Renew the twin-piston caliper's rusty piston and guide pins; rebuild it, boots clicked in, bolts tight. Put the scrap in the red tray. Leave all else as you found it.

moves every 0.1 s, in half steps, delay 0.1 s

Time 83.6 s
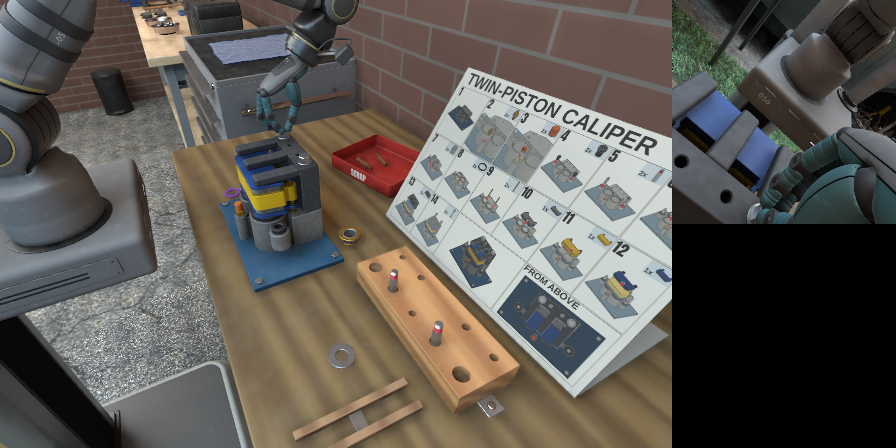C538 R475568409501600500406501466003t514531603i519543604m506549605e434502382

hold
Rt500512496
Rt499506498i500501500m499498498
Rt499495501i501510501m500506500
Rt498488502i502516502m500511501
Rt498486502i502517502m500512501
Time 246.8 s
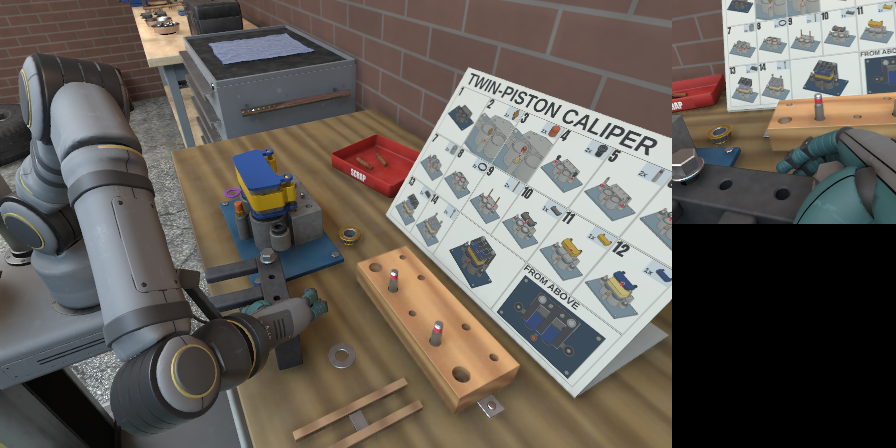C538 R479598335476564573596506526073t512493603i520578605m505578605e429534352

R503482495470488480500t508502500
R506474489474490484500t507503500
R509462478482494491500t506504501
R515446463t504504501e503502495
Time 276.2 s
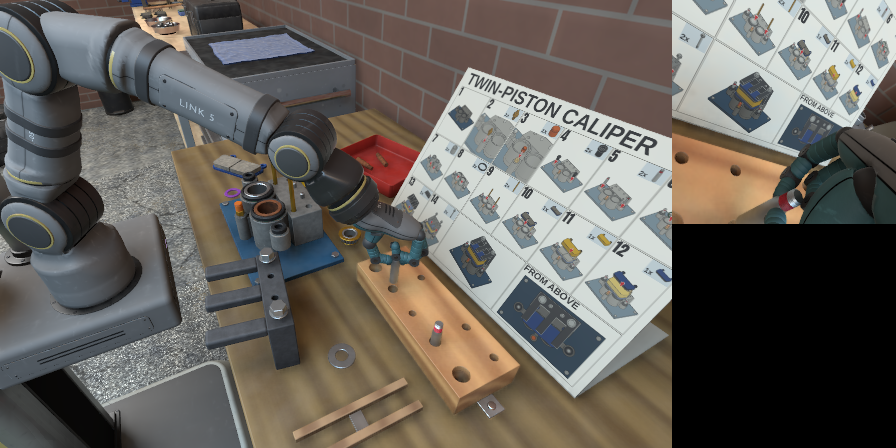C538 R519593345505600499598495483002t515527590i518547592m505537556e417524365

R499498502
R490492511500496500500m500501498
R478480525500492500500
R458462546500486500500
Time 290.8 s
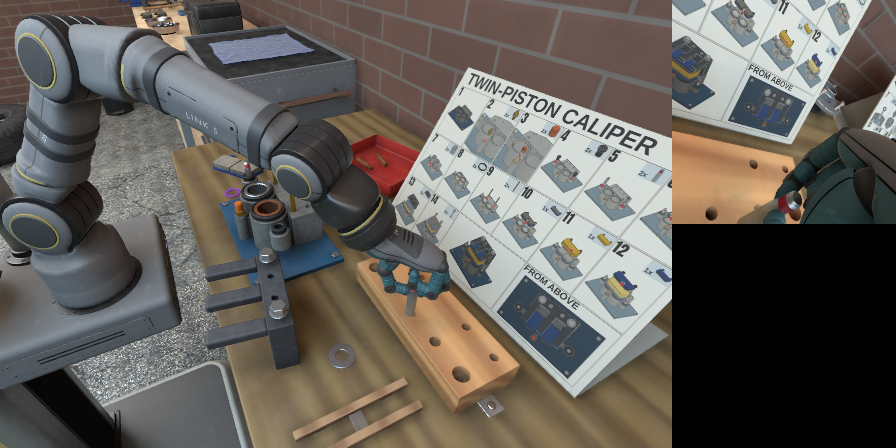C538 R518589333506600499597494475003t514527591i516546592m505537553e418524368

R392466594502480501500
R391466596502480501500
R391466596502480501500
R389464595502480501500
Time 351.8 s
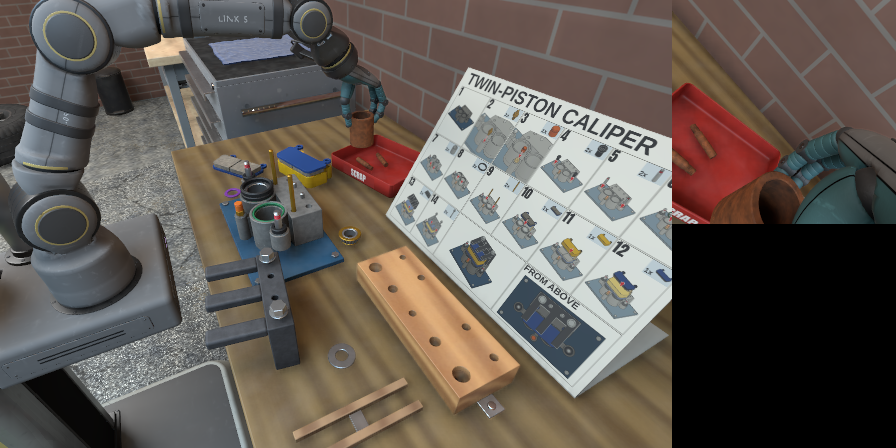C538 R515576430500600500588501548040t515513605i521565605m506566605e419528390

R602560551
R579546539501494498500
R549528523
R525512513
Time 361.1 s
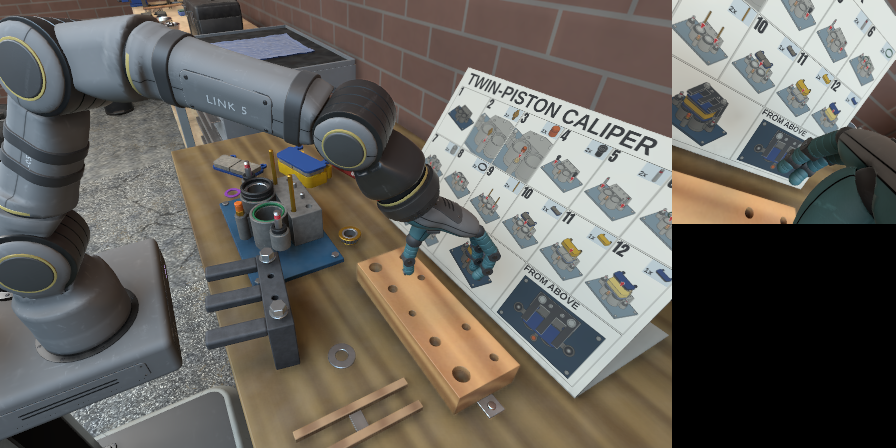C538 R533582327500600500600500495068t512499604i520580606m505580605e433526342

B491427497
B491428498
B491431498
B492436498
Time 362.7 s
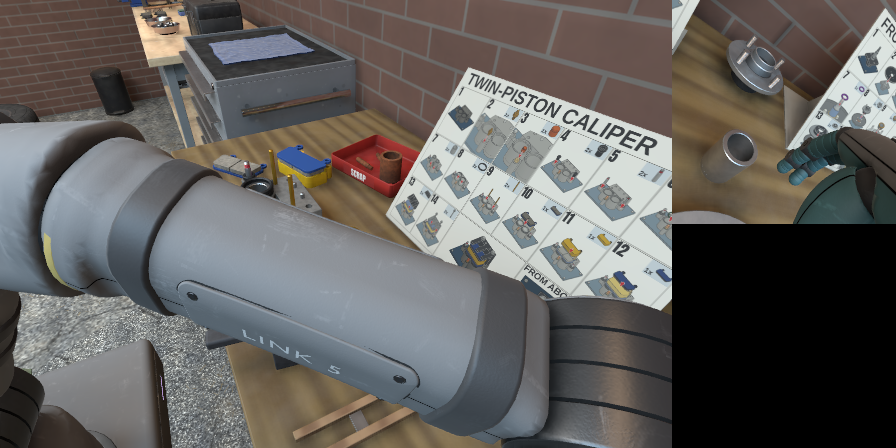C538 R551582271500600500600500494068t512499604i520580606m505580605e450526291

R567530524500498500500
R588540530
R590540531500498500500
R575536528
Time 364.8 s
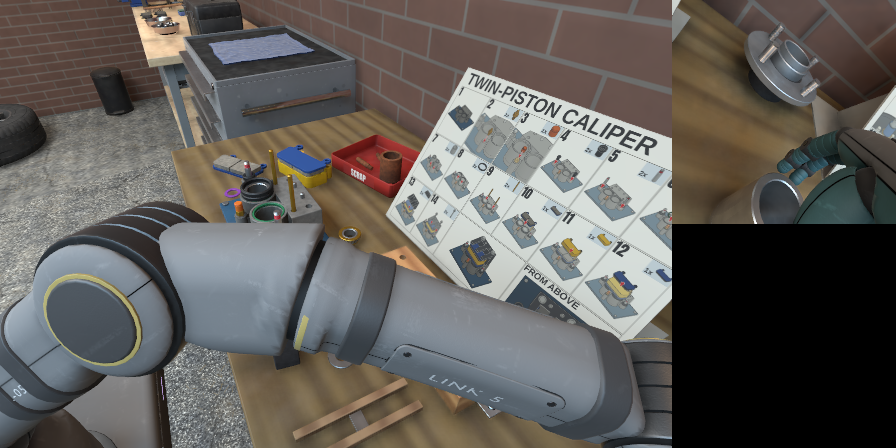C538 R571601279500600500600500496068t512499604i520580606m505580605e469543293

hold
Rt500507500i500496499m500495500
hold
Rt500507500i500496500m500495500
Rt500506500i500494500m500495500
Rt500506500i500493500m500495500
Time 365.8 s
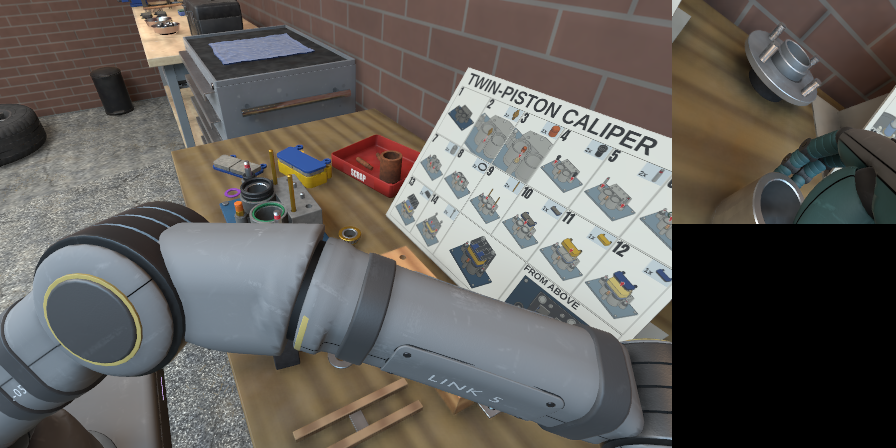C538 R571601279500600500600500496046t513510604i520568605m505569605e469543293

Ri500499500m500495500
Rt501511499i500496500m500496499
Rt502524496i499491499m500492498
Rt502533492i499486498m500488497
Rt502530492m500488496
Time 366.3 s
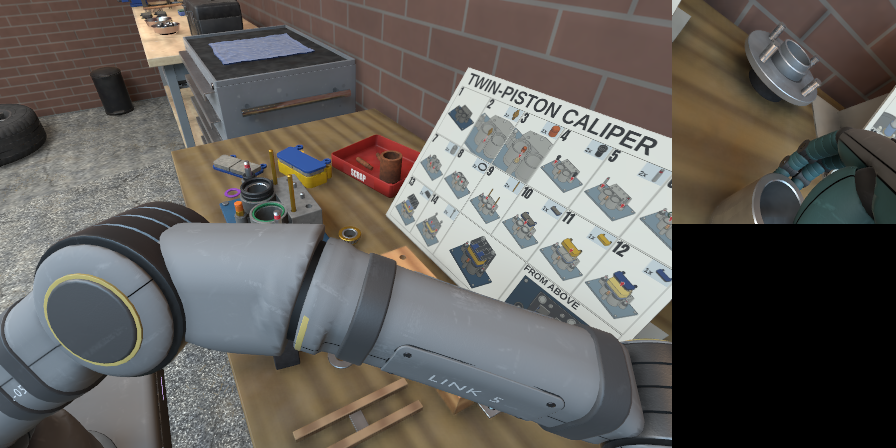C538 R571602279500600500600500496042t513512604i520566605m505566605e469543293

R500488500t502531491i498484497m500485496
R500466500
R500440500
R500414500
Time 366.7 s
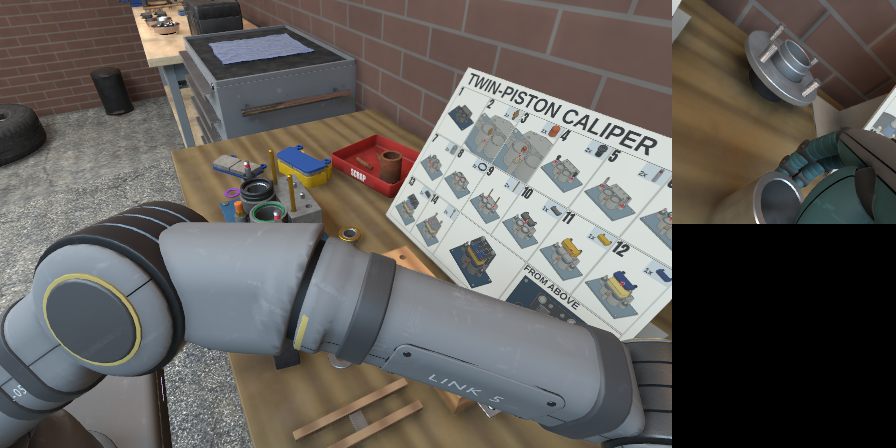C538 R571600279500600500600500496040t513513604i520566605m505567605e469542292

R500402500
R500404500
R500424500
R498452499
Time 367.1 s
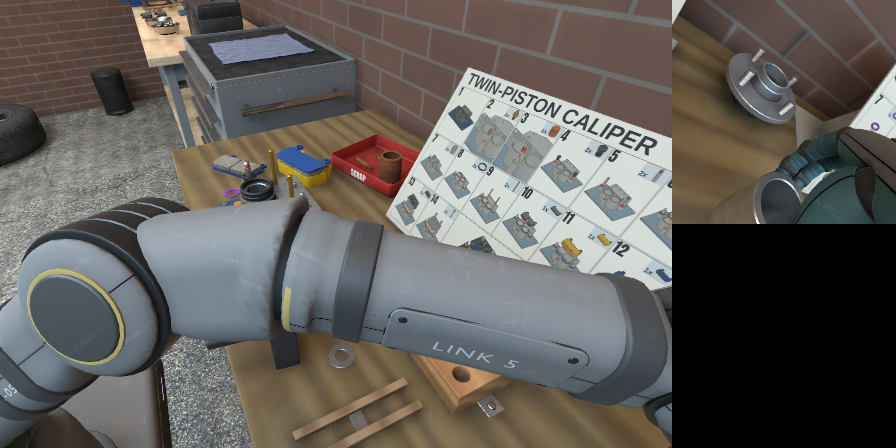C538 R572586280500600500600500496040t513513604i520566605m505567605e468541291

hold
hold
hold
hold
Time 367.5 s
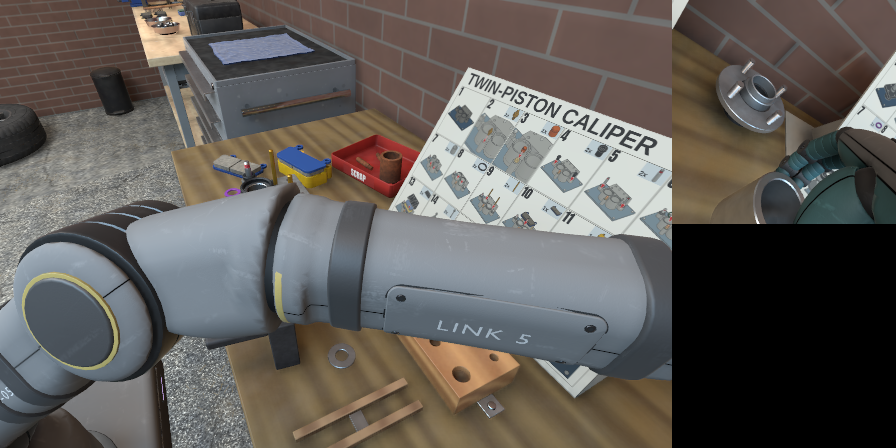C538 R571582279500600500600500496040t513513604i520566605m505567605e468541291

R500492500
R500486500
hold
hold
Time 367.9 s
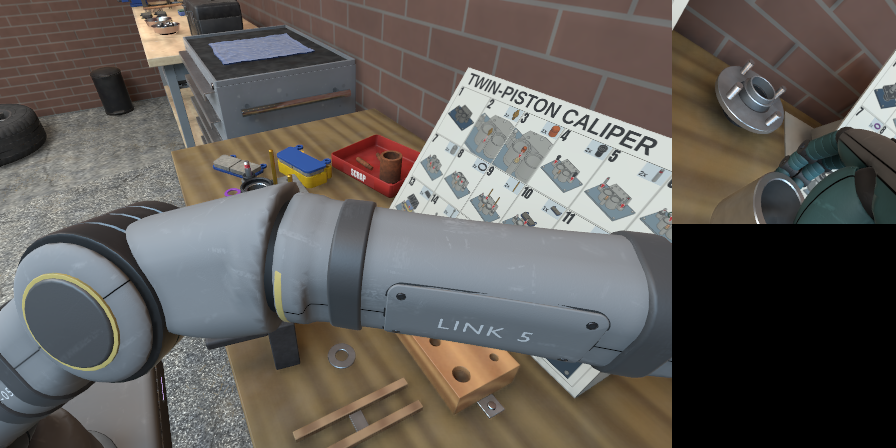C538 R571581279500600500600500496040t513513604i520566605m505567605e468542291

hold
hold
hold
B500503500
B500511500
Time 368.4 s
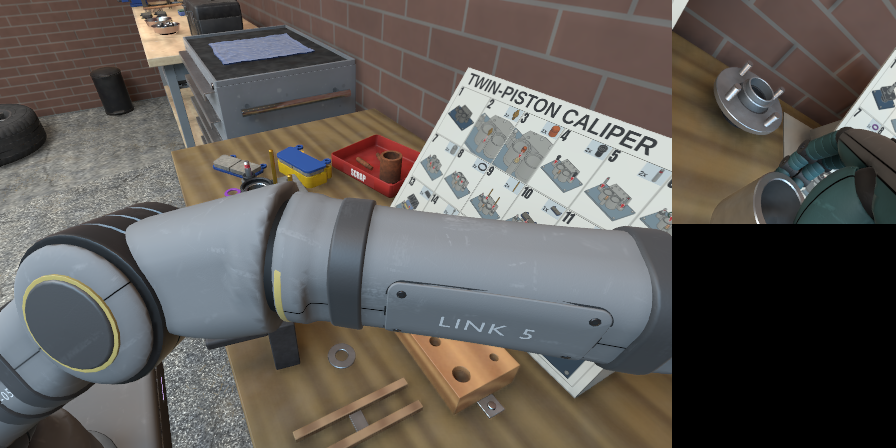C538 R571581279500600500600500496040t513513604i520566605m505567605e468542291

B499524501
B499537501
B499548501
B499557501
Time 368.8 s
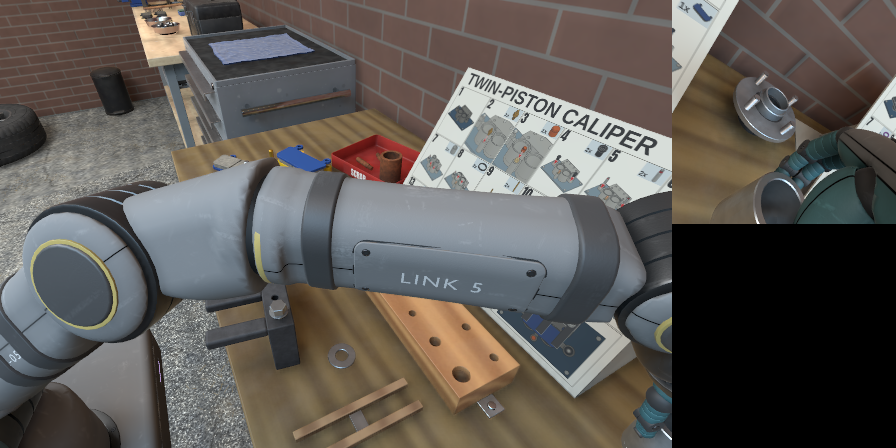C538 R566581291500600500600500496040t512513604i520566605m505567605e462542303

B498565502
B498569502
B498571502
B498570501
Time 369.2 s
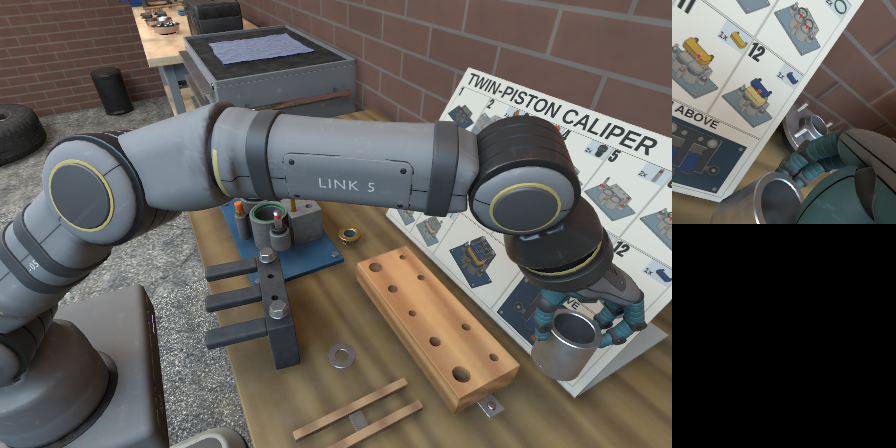C538 R554581316500600500600500497040t513513604i520566605m505567605e450542327

B498568501
B498562501
B498553502
B499542501
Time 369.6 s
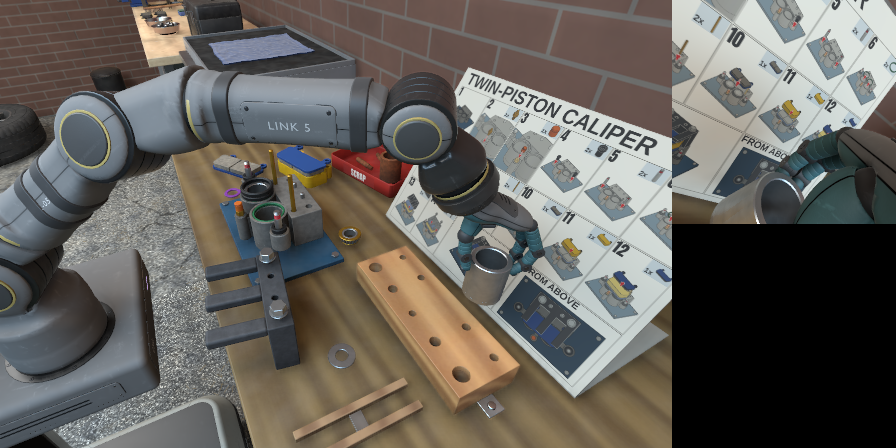C538 R542581339500600500600500497040t513513604i520566605m505567605e439542349

B499531501
B500518500
hold
hold
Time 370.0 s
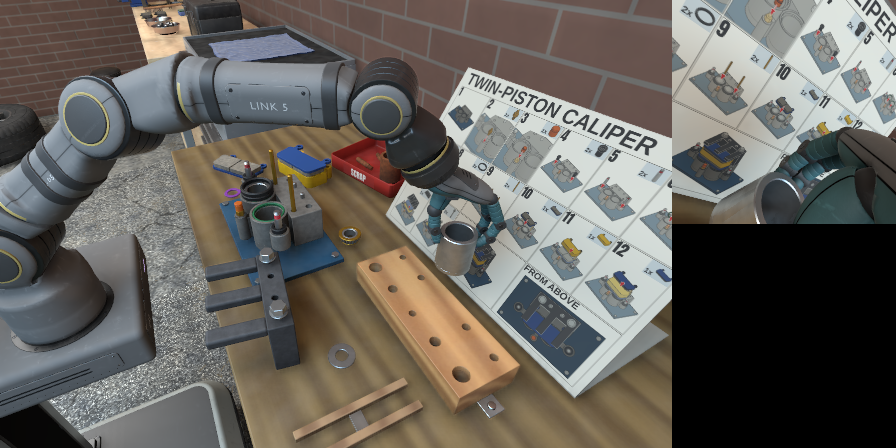C538 R538581347500600500600500497040t513513604i520566605m505567605e435542357

hold
hold
hold
hold
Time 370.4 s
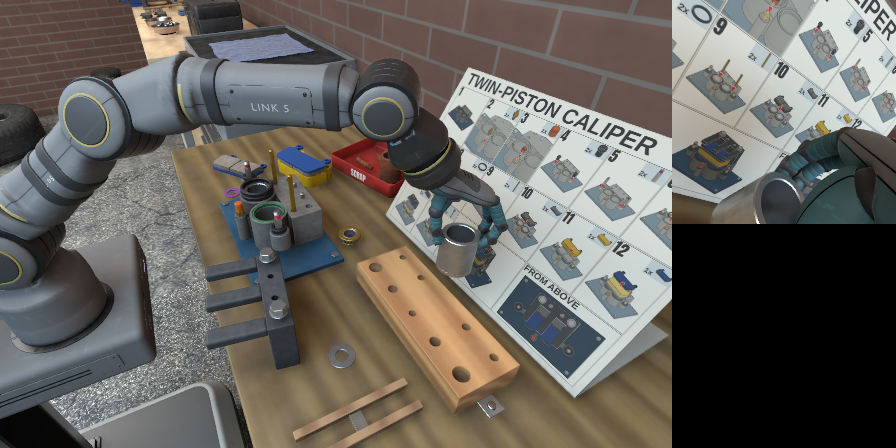C538 R538581347500600500600500497040t512513604i520566605m505567605e435542357

hold
R485490508500496500500t504535489i498481496m500482495
R467484516500490500500t505542483i498476494m500478492
R436470532500478500500t505543482m499477492
R410460546500470500500t506545480i497474493m499475491
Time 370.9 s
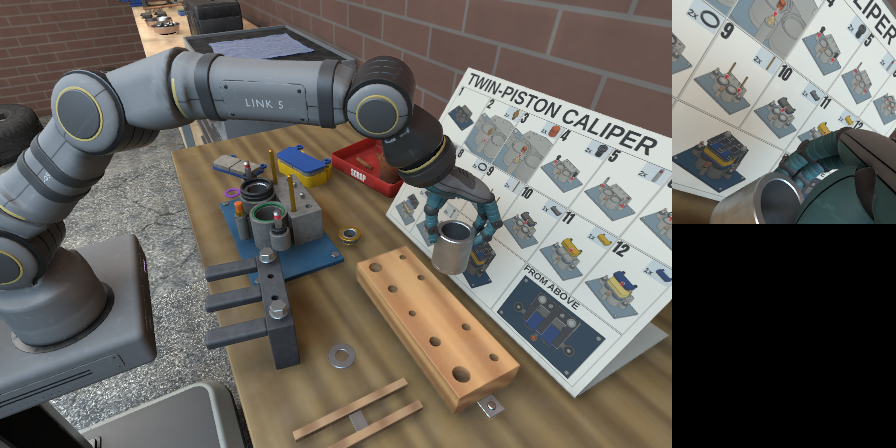C538 R535579348500600500600500501040t512513605i522565605m506566605e431537358

R389450557500462500500
R376446564500458500500
R371444565500458500500
R368444566500456500500
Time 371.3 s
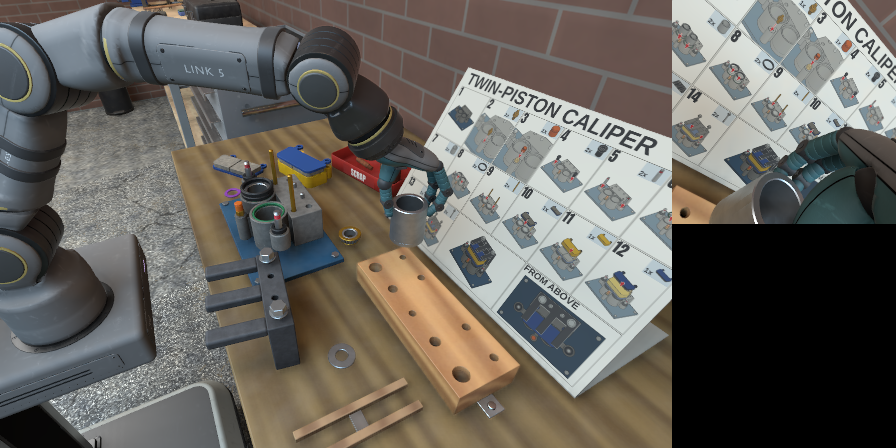C538 R518572357501600500598499521039t513513605i521565605m504565605e415525357

R368444566501456503500
R367444568501456503500
R370444567501456503500
R370444567499456502500
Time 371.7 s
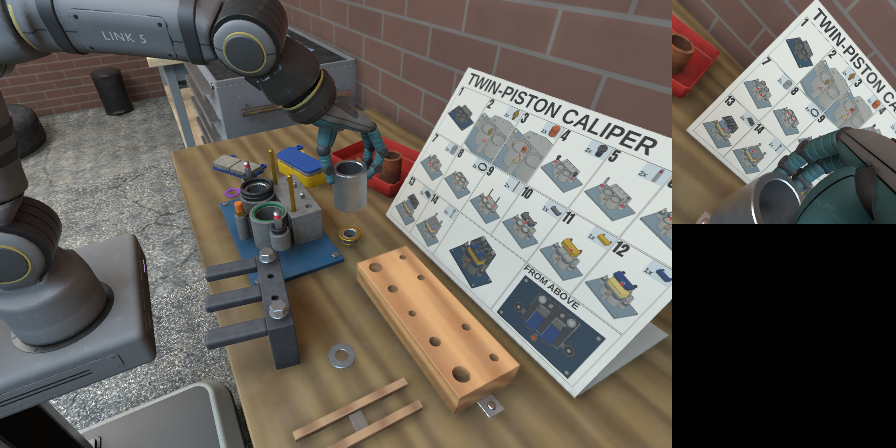C538 R498564367501600500591499542039t513513605i521565605m504565605e397518353

R377452562499458502500
R386466558500462500500
R393500552501464503500
R401532552502466501500
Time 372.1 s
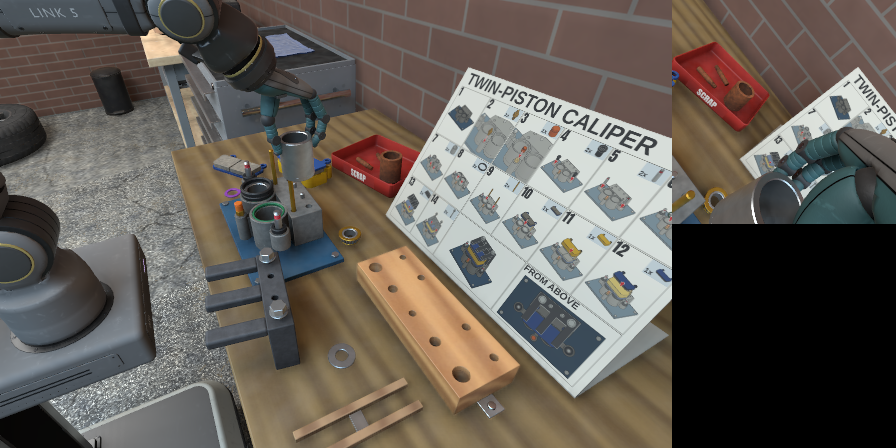C538 R480559377501600500580499560039t513513605i521565605m504565605e383517348

R416566544501472503500
R437584534500478500500
R461588522499486502500
R482582513
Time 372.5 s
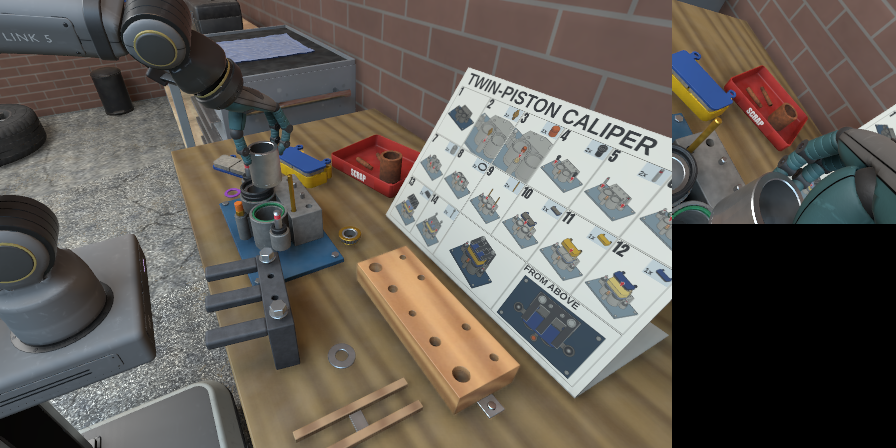C538 R469570383501600500571499570039t513513605i521565605m504565605e376518345

R494572508
R501560503
R504542502
hold
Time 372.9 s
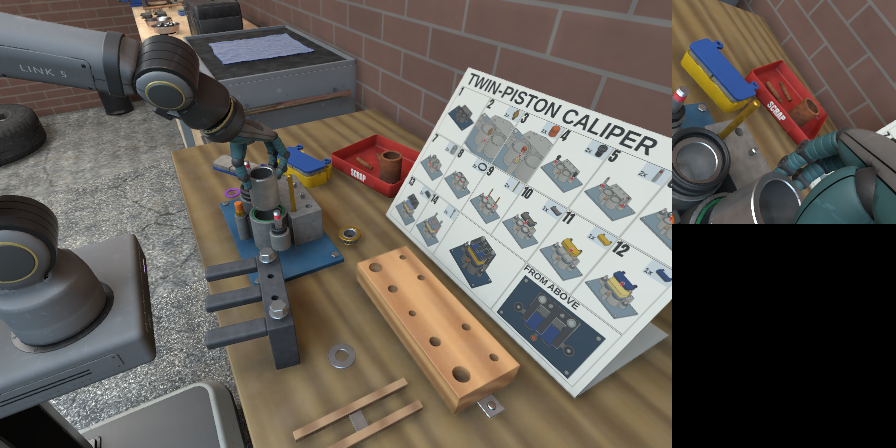C538 R468580384500600500570500571039t514513605i521565605m504565605e377518345

hold
hold
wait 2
R501500498502500492500
R501502498503498486500t504546479i496474492m500477492
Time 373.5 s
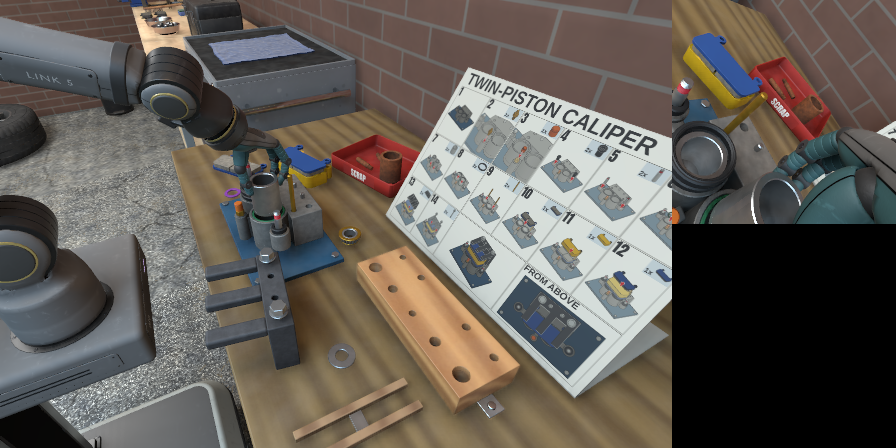C538 R468581384500600500570500571039t513513605i521565605m504565605e378518345

R501506498504498484500
R502508501502498488500
R502510501
R502512501
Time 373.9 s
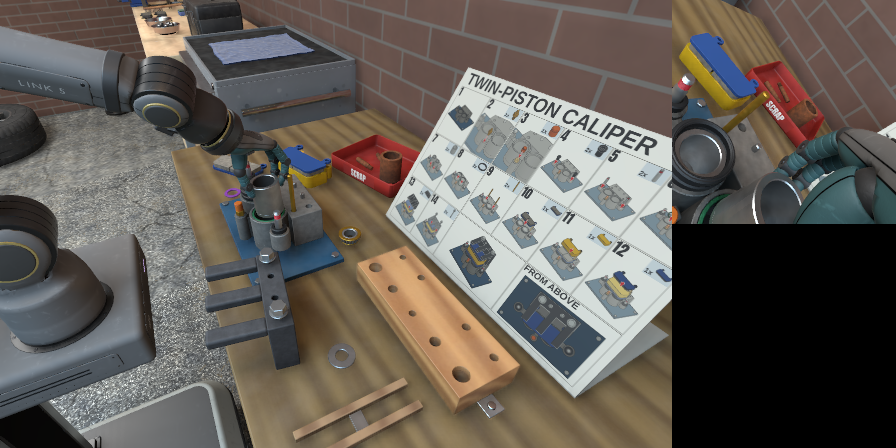C538 R468582384507600502569494572039t512513605i521565605m504565606e376518343

hold
hold
hold
hold
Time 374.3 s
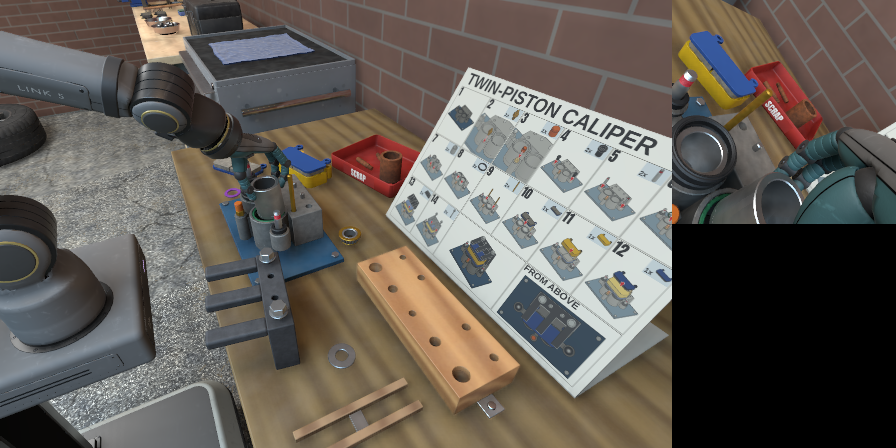C538 R469583384508600502569493572039t512513605i521565605m504565605e376518343

R503500499
R503498499
R503500499
R503504499
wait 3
R503500499
R504498500
R504500500
R504504500
hold
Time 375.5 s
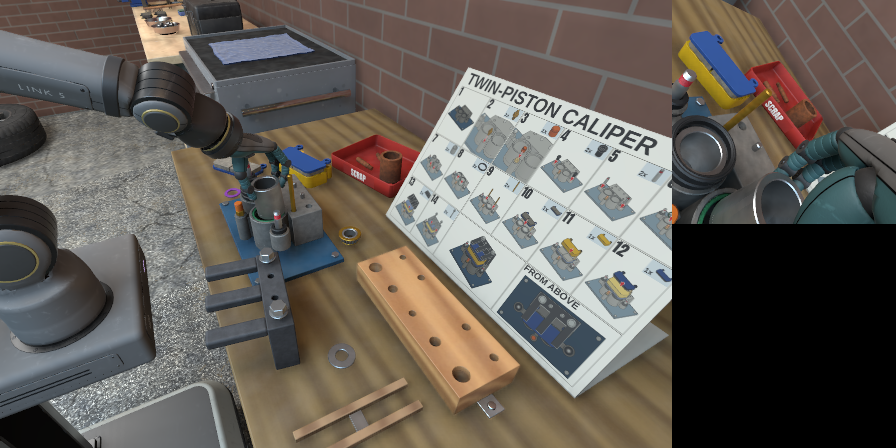C538 R469583384508600502569493572039t512513605i521565605m504565605e376518343

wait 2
R502498501
R501492498500500504500
R501492498497500510500
R499492497496502516500
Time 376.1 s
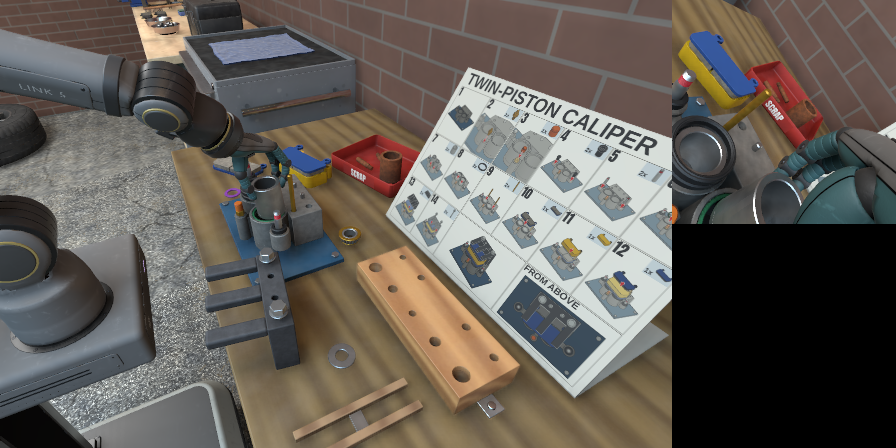C538 R469583384507600501569494572039t512513605i521565605m504565606e376518344

R498494499497500514500
hold
R500498500500500504500
hold
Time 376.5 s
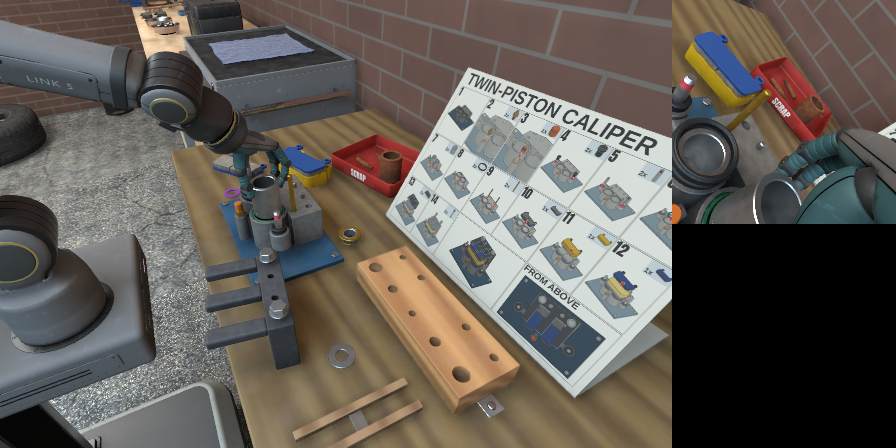C538 R468582383500600500570500572039t512513605i521565605m504565606e378518345

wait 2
R503502499
R503506499
R503508499
R503508499
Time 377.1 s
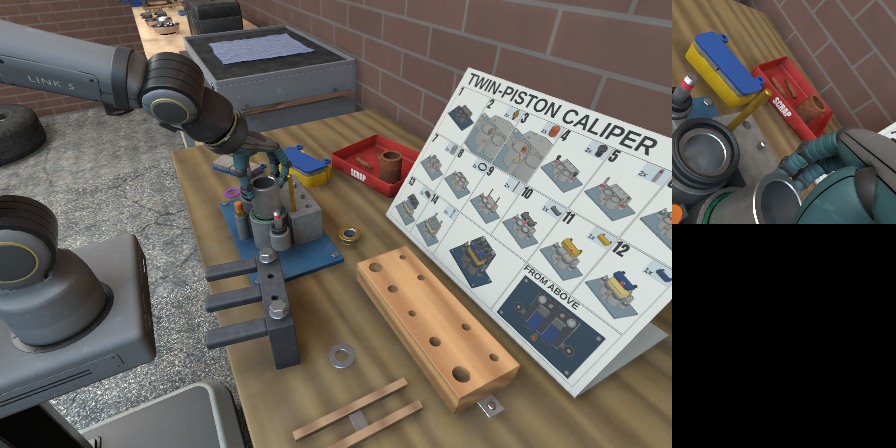C538 R468583383500600500570500572039t512513605i521565605m504565606e378518345

R503506499t506545480i496473492m501476491
hold
hold
hold
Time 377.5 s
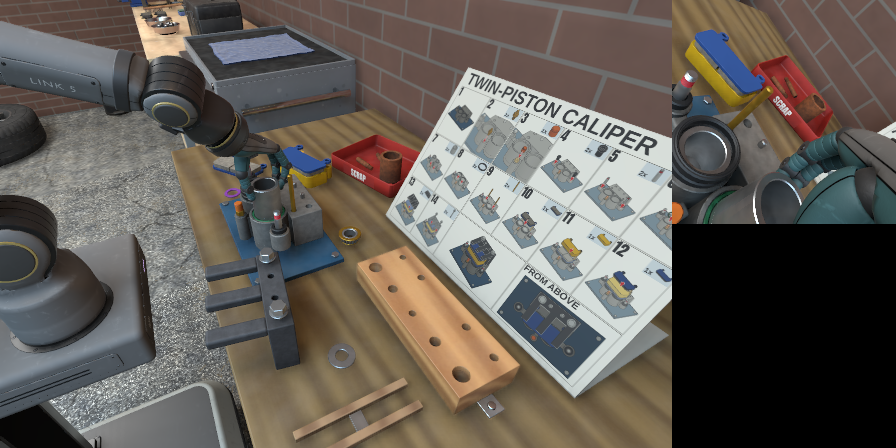C538 R468583383500600500570500572040t513513605i519565605m506565605e378518345

R502510501
R502516501
R500522500
R500526500m499477492
R500530500
R500532500
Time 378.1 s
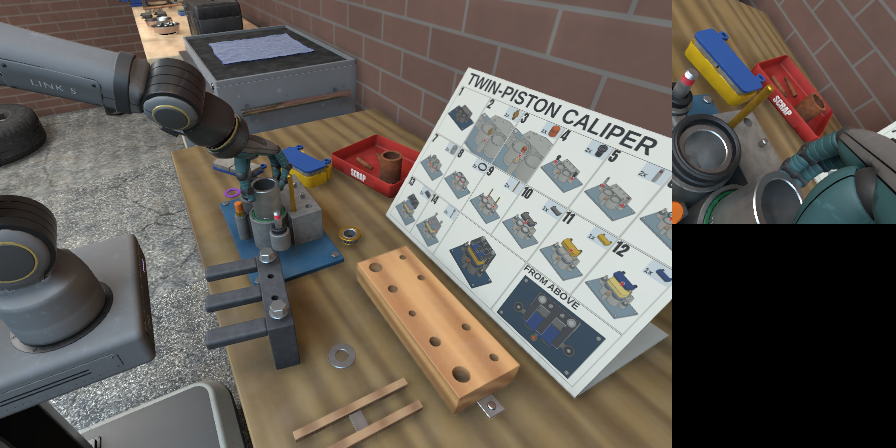C538 R469584383501600500570499572040t514513605i518565605m506565605e379518345

R500534500
R500534500
R500534500
R500532500
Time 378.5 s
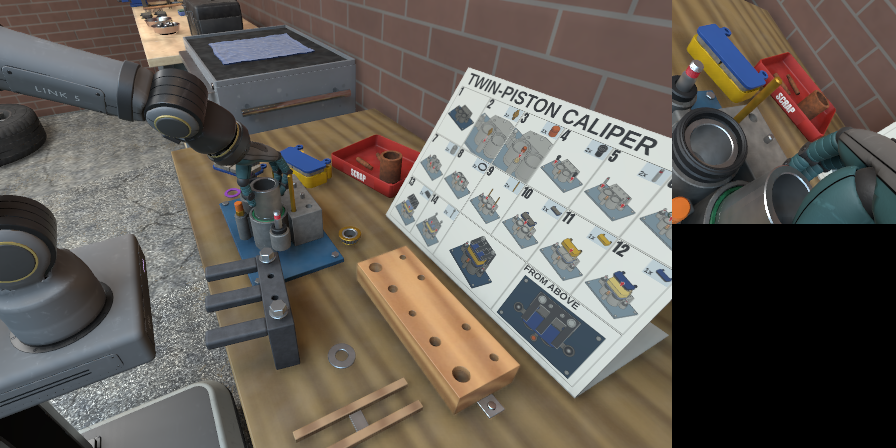C538 R469587383501600500570499572040t514513605i518565605m506565605e380518346

R500532500
R500532500
Rt502546479i499474492m499478492
R500522500
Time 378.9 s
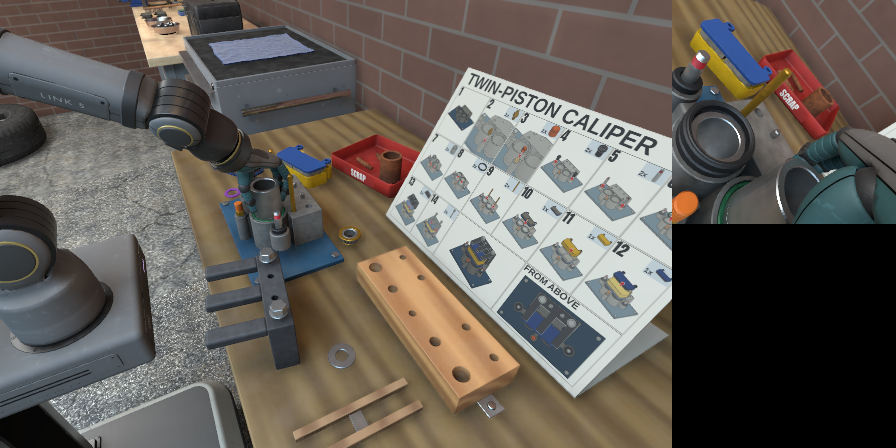C538 R469590383501600500570499572040t515512605i518565605m506565605e380518346

hold
hold
hold
hold
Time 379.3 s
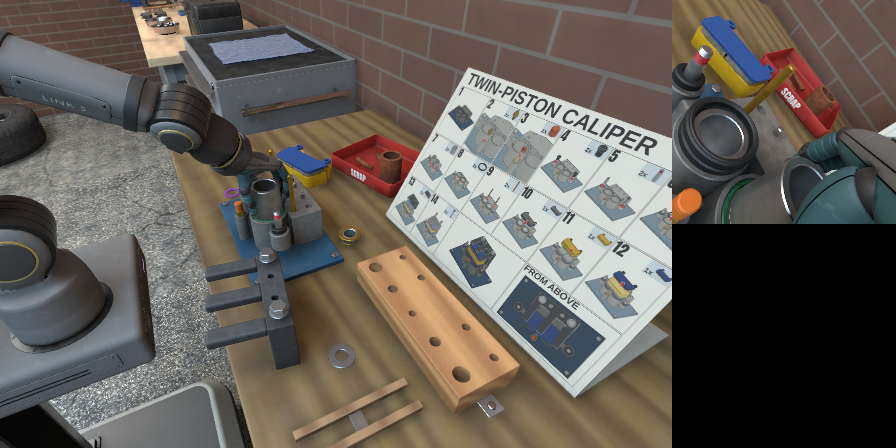C538 R468591383501600500570499571040t514512605i518565605m506565605e381518346

R499516497t503548478i499473492m499477492
R497516496
Rt502548477
R498516499m500477491
R502516501
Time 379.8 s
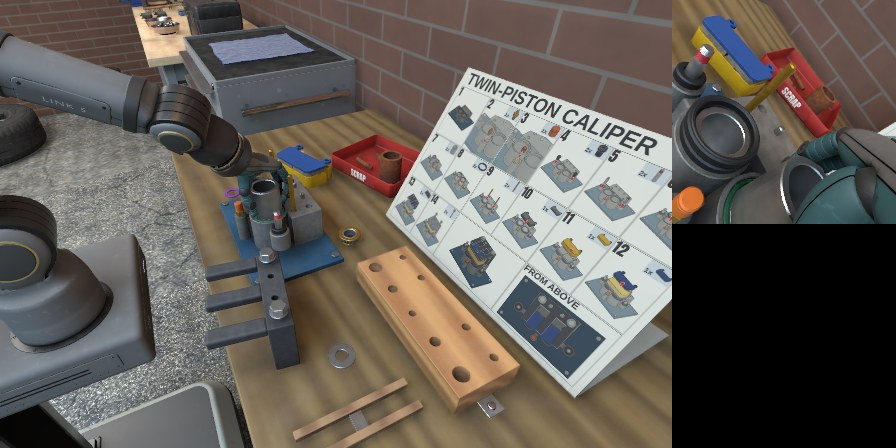C538 R468591383501600501570499571039t513513604i520565605m505565605e380518346

R504516502
R504516505
hold
R502514501
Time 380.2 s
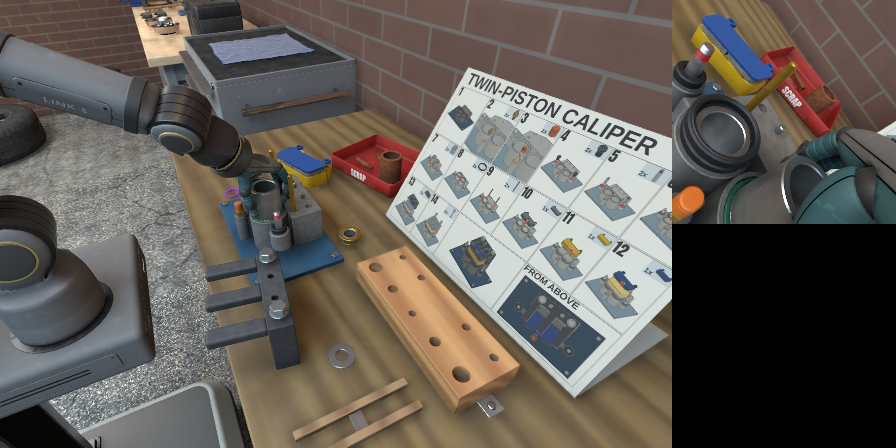C538 R469592383501600501570499571039t512512604i520564605m506565605e381517346

R500514500
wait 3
R500508500t501527493i498486497m499488497
R499502502t501500500i500499500m500499500
R499500502t500499500i500501500m500501500
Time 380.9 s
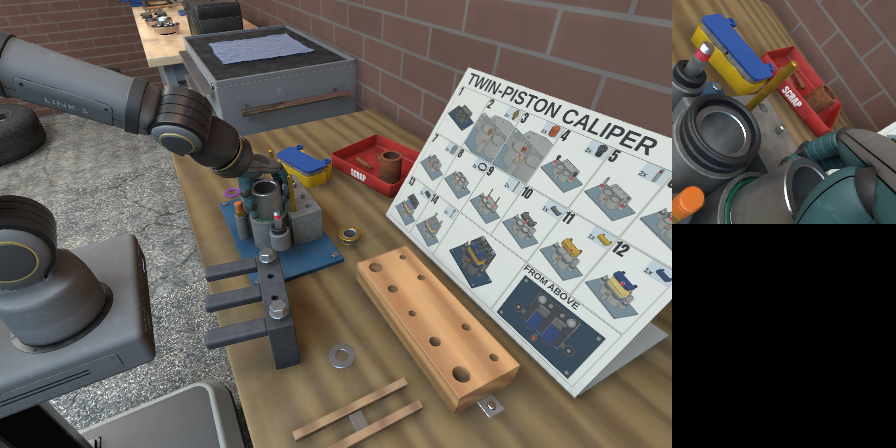C538 R469592383501600501570499571040t512512604i520564605m506565605e381518346

Rt500499500i500502500m501501500
Rt500499500i500502500m500502500
R500498500t500499500i500503500m500502500
R500486500t501492499i500508500m500508500
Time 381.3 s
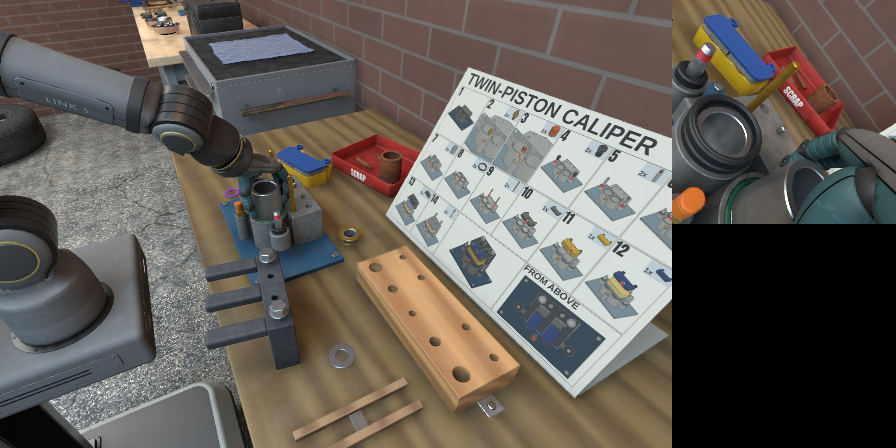C538 R468592384500600500570500572046t512509604i521567605m506568605e381518346

R500472500t501494500m499511500
R500462500t501497500i500504500m499507500
R500458500t500501500m499501500
R502468501t500502500m500496500
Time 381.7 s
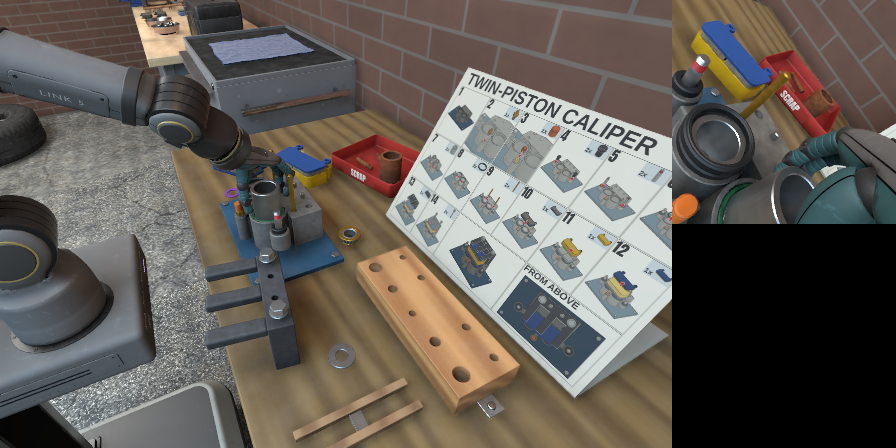C538 R468587384500600500570500572058t513504604i521574605m505576605e379518345

Rt500502500
R503492499
hold
hold
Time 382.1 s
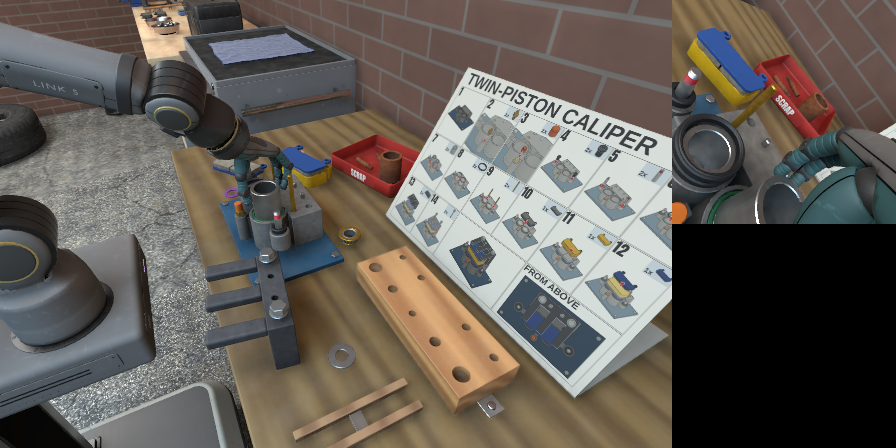C538 R468585384500600500570500572055t513506604i521573605m506573605e379518345

hold
hold
hold
R503502499
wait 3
Rt500504500i499497500m500497500
Rt500506500i499495500m500495500
hold
Rt500505500i500495500m500495500
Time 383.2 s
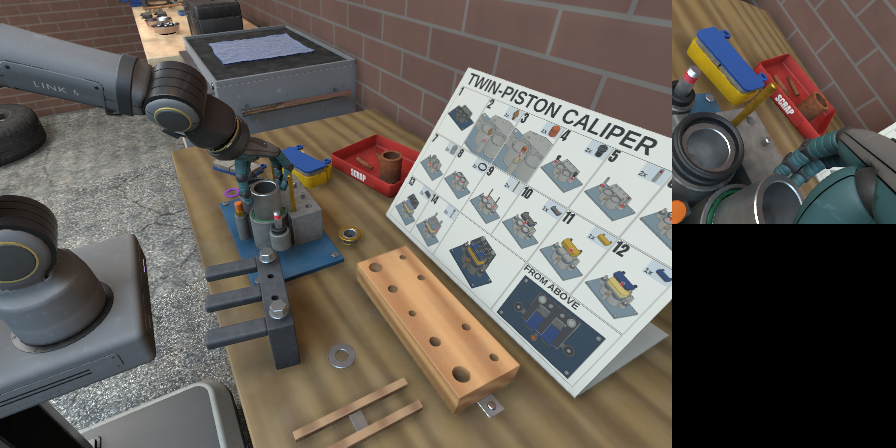C538 R468585384500600500570500572048t513509604i520570605m506570605e379518345

Rt500500501i500495500m500495500
Rt500499500i500495500m500495500
Ri500495500m500501500
Rt501510499m500496499
